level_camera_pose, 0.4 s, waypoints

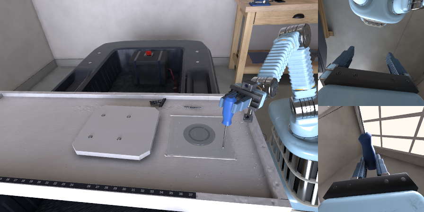R 172 340 457, -73 -19 -66, 67 0 -74, 28. L 799 337 517, 0 100 0, 99 0 -13, 94. Camera 1298, -4 59 81, 100 7 0
R543585364427481434567500426028 L700584379500600500599500487094

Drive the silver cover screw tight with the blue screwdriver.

R543587365409481463538501407000
